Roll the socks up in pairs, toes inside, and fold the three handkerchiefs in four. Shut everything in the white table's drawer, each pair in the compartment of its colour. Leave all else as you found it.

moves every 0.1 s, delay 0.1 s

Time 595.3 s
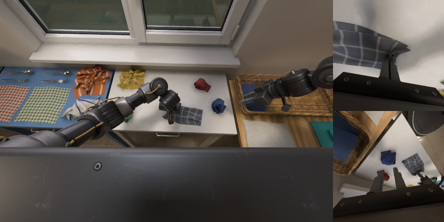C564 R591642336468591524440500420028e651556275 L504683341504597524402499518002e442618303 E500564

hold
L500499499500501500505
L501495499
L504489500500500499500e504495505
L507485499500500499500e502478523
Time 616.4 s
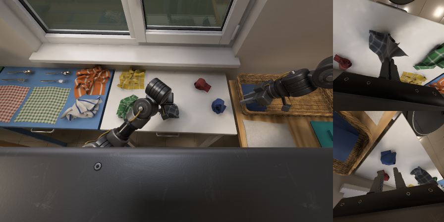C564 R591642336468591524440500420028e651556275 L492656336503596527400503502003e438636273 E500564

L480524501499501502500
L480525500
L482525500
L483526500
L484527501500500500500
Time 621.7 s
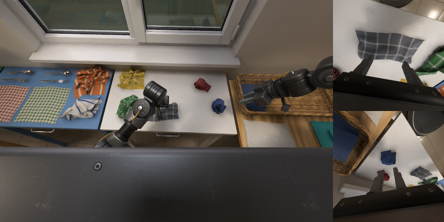C564 R590642336468591525439500421028e650556276 L486666339501598522400500504080e438637270 E500564

R458507502500512500505 L465485507507509499486
R455508502500512500500 L463486508507510499500
R455510501500512500506 L465487509507510499496
R456510501500512500500 L466488510506510499500
R457511501499512500505 L466489511506510499495
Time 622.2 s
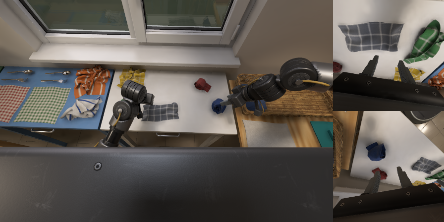C564 R571646337473591530425500434047e641562293 L471660342507595531402501519055e434639261 E500564

R456511500499511499500 L465490513505510498500
R459511500499510499500e456510541 L467492513504509498500
R474507500500507500500 L479495508503505500500e513498503
R491502500 Le492501502
R499500499500500500506 L499498501501500501496e485502502
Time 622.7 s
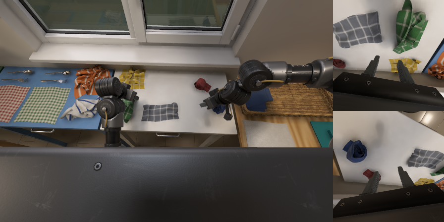C564 R548652337480592534413500451052e622568312 L453654348517591538407502536050e447639257 E500564

R487504499500503500500 L490496505502503499500e499499507
R470509499499508500500 L478495511503507498500e513495513
R471508500499507499500 L479497510503506499500e508496512
R486504501 L489499506501503500500e492499507
Le482502504
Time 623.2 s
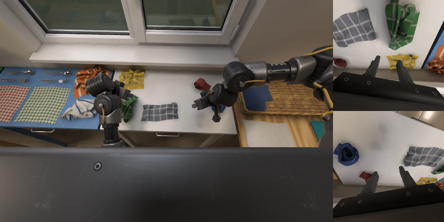C564 R539654337483592535409500458058e610571320 L446653351520589541410501543046e447638261 E500564

Le480502503
R494502499500502500505 L497498501501502500496e490500506
R475508501499507500500 L482497509503506499500e509495513
R459513501499510500505 L472498515504508498493e519492521
R455514501499510499500 L471500516503509498500
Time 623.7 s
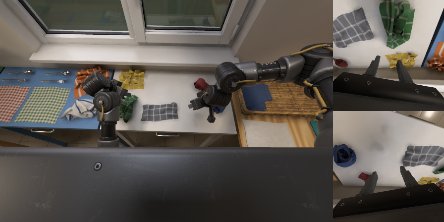C564 R536655337485592535408500461063e601572324 L443652353521589541411500546046e442638266 E500564

R457514500498509499503 L473500514502509499500
R458515499498508500500 L476499513501509500500
R458516499498508500503 L476500514501508500500
R458516500498508499500 L476502515501508500493
R457517501498508499504e454523493 L477504515501508500492
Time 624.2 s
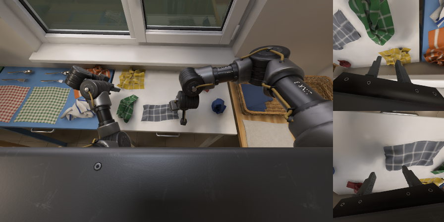C564 R511664337492594534402499478073e573580330 L428652361532586540421500561039e447632280 E500564

R457517501498508500500e456525488 L479504515500509500500
R463516500498507500500 L482503514500508499500
R473512500499505500500 L488502510501505499500
R483508499500503500500 L493502506501503500500
R492502500
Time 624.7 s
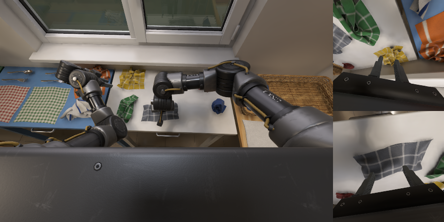C564 R491673337497595531400500492077e551590325 L418654368539585536431501572031e443626292 E500564

R498500500
hold
hold
hold
R501505499499500500500
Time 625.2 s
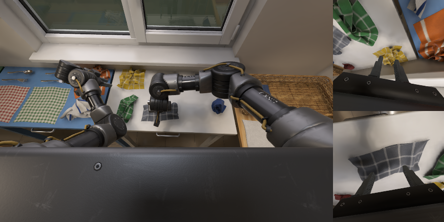C564 R489674338498595531400500493077e548590324 L417654369539585536431500573031e443626293 E500564

R502510499 L500500500
R502516499
R501518499
R501515499
R501510500 L500500500
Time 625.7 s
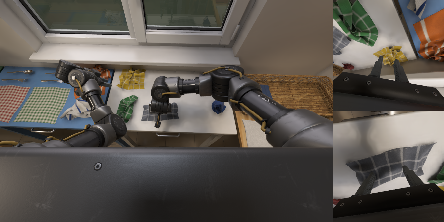C564 R490680337498595530400500493077e549593323 L417654369539585536431500573031e443626293 E500564

R500505500
R500501500500500500497
hold
hold
hold
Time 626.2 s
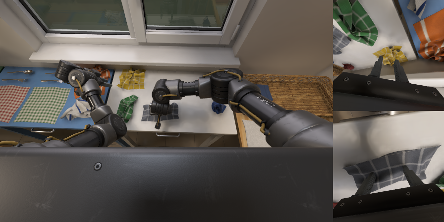C564 R490683337498595530400500493074e549595322 L417654369539585536431500573031e443626293 E500564

R500500500
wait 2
R500501500500500500503
R500502500
R500503501500500500495
R500504501
R500505501500500500495
